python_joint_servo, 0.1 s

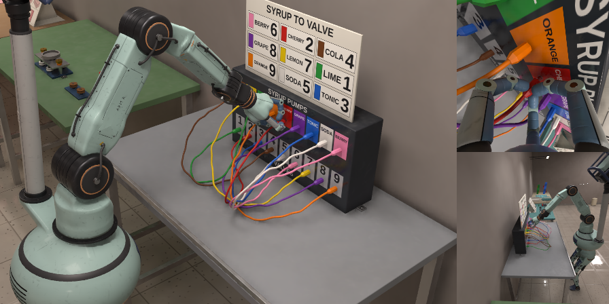R joints -4 24 107 72 -12 -17, 647 1 205, 73 -14 -67, 34 -78 53, 9, tips 0 -15 133, 6 3 127, -13 8 134. Torso joints 305. Base. Camera -476 -1204 1101, 52 68 -52, 79 -61 0
arm.servo_j([-0.077, 0.417, 1.876, 1.256, -0.213, -0.301])
arm.gripper.move(0.009)
arm.move_thumb(0.000, -0.015, 0.133)
arm.move_index(0.006, 0.003, 0.127)
arm.move_middle(-0.013, 0.008, 0.134)
torso.move(0.305)
base.move(0.000, 0.000, 0.000)

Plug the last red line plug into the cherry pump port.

arm.servo_j([-0.077, 0.427, 1.873, 1.120, -0.224, -0.161])
arm.gripper.move(0.000)
arm.move_thumb(0.000, -0.005, 0.127)
arm.move_index(0.002, 0.001, 0.125)
arm.move_middle(0.001, -0.001, 0.123)
